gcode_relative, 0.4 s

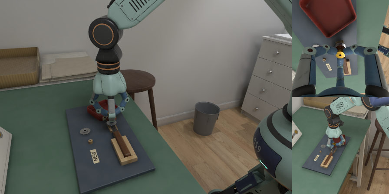R 544 -4 52, 0 0 -100, -97 24 0, 17, tips 0 -17 132, 14 8 133, -14 8 133. Base. Camera 426 492 396, 3 -88 -48, -100 -5 4

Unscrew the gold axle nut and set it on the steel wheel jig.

G91 G1 X-0.5 Y0.0 Z-0.1 A-0.1 B0.0 C1.1 S2.1
M100 (thumb) 0.0 -1.5 1.3
M100 (index) 3.0 0.5 1.3
M100 (middle) -2.0 1.2 1.2
